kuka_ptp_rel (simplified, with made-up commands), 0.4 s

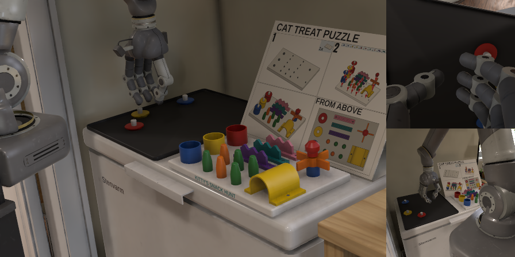R joints 23 16 18 120 -21 52 -90, 500 -52 109, 0 0 -100, 24 97 0, 19, tips 0 -22 175, 30 21 177, 0 20 177, -30 21 178. Torso joints 743. Base. Camera -755 -1031 591, 77 53 -35, 54 -84 -9

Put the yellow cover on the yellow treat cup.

PTP_REL {A1 -9.59, A2 7.05, A3 1.08, A4 -9.98, A5 -4.27, A6 4.26, A7 10.31}
GRIP(23.9)
SET_ring({ring_x 0.0, ring_y 0.4, ring_z -1.1})
